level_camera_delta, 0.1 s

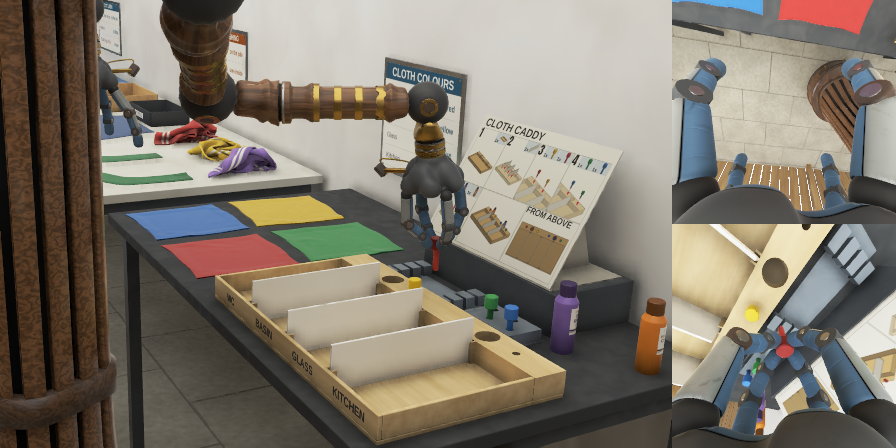R 223 548 1748, 14 99 8, 93 -16 34, 20, tips 0 -19 178, 20 0 178, 1 20 178, -19 0 178. L -531 412 1982, 0 100 0, 99 0 -14, 195, tips 0 110 179, 110 0 179, 0 -110 179, -110 0 179. Base. Camera 1521, 1 29 96, 100 -3 0

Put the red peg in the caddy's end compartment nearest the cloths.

R477500520500500500485t500513493i480500489m500479488r519499489 B500500500
